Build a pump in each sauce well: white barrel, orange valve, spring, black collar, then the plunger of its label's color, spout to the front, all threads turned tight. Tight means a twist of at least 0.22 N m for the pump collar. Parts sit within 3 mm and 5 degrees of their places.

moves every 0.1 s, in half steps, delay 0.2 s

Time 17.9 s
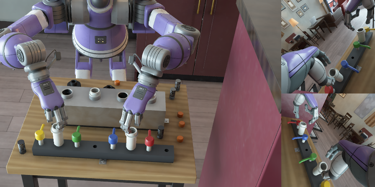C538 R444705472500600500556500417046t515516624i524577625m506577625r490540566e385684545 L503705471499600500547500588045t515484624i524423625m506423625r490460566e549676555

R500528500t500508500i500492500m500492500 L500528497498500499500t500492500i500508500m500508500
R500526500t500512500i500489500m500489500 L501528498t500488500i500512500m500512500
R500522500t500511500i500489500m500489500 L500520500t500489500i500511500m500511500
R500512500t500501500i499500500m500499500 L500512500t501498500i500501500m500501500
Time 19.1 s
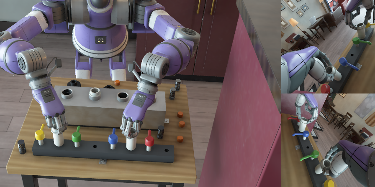C538 R444712472500600500556500417026t515527624i524567625m506567625r490541561e384687545 L503712470500600500547500588026t515474624i524434625m507433625r490460561e550680555

R501422506 L498420506
R501406513r500501497 L498404513t501488497i499505499r500499498
R502404531498500499500e498450503 L495402534e505444511
R503414554e481454513 L490416557
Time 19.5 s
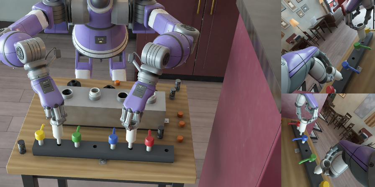C538 R444698473500600500556500417026t515527624i524567625m506567625r490542558e386681544 L503697472500600500547500588026t515474624i524434625m507433625r490459558e548673555

R501432577r500501499e469472519 L487434579r500499498
R502448593e461484523 L483450594t501487497i499506499
R503470601 L483468601t502485496i499507498m499508497
R503482601 L482482603t502483495i499508498
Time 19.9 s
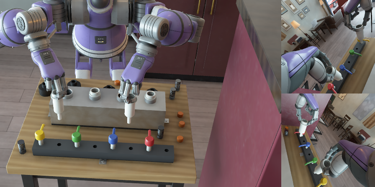C538 R444683488500600499556499417026t515527624i524567625m506567625r490543556e380674548 L500683487500600499547501588026t515474624i524433625m507433625r490457556e555665561

R503488601 L482490603e542494533
R504498600 L482498599e540494534
R503508581 L485506581502500501500e530496527
R502514558501500498500 L490514557
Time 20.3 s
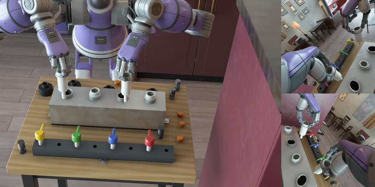C538 R444680509500600499556499417026t515527624i524567625m506567625r490543556e372673553 L496680508500600498547501588025t515474624i524433625m506433625r490457555e564664568

R500510527 L494510528
Lt501487496i499507498
Lt500489497i500505498m500506498
hold
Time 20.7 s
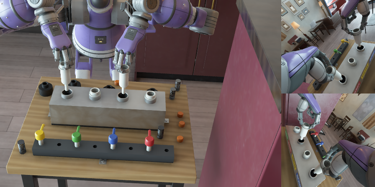C538 R444682517501600499556498417026t515527624i524567625m506567625r490543556e369674556 L495682516500600499547501588026t515474624i524434625m506433625r490457555e567665571

R502504501 L500504500i499505499
R500520500 L498520499
R498538499 L498538496
R498548499 L498548499
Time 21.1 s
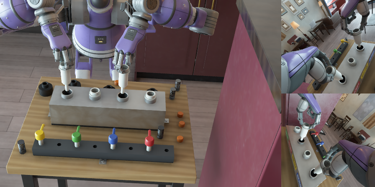C538 R444683517501600499556499417026t515527624i524567625m506567625r490543556e369675556 L495683516500600499547501588026t514474624i524433625m506433625r490457555e567665570

R500548500 L500548500
R502546501 L500546500499500502500
R500548500 L500548500
R500558500 L500556500e512520507
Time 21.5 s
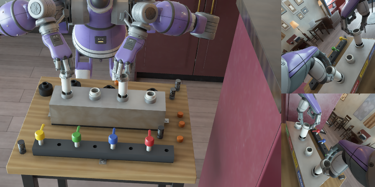C538 R444694517501600499556499417026t515527624i524567625m506567625r490543556e366680557 L495694516499600499547501588026t514474624i523433625m506433625r490457555e569671571

R500568500 L500568500
R500560500e489524512 L500560500
R500546500e492512511 L499546502
R500526500 L499524502
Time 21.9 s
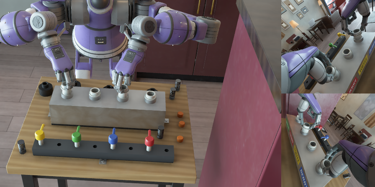C538 R444706517501600499556499417026t515527624i524567625m506567625r490543556e364686559 L494706516499600499547501588026t514474624i523433625m506433625r490457555e571676572

L500510500
hold
R500502500 Lt501488497
Rt500510498i499494499m500495499 Lt501490498i500505499m500505499
Rt500504500i500498500m500498500 Lt500497500i500502500m500502500
R500500500t500499500i500501500m500501500 L500500500t500501500i500499500m500499500
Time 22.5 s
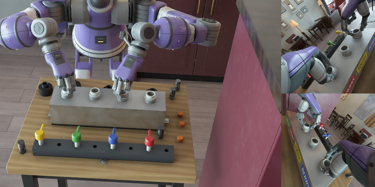C538 R445709517501600499556498417026t515527624i524567625m506567625r490543556e363687560 L494709516499600499547502588026t514474624i523434625m506433625r490457555e572677572

Rt500499500 Lt500501500i500498500m500499500
R498496499t500499500i500502500m500502500 L500496500t500502500i500498500m500498500
R498474499t500498500i500503500m500503500 L501476498t500502500i500497500m500497500
R496448499t500494500i500506500m500507500r500499502 L509454494500498500500
